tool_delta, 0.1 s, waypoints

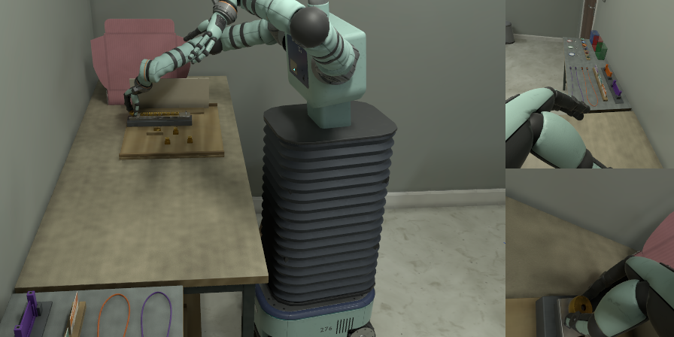R -426 802 1989, 0 100 0, -78 0 62, 16, tips 17 23 105, 14 53 105, 3 49 104. L -151 402 1440, -78 63 -4, -24 -24 94, 81, tips 13 10 103, 18 -89 104, 3 -89 105. Base. Camera 860, 1 46 89, 100 -2 0

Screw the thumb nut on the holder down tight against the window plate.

R501500500500500499485t501525490i502485495m501497498 L500500500 B500500500
